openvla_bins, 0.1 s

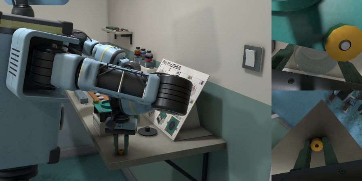R -54 222 1111, -1 96 27, -99 -5 14, 24. L -20 107 1411, 0 96 27, -37 -25 89, 94. Base. Camera 529, 1 -96 -27

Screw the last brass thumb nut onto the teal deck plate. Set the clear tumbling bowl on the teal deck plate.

128 128 128 128 128 128 43 128 128 128 128 128 128 180 128 128 128
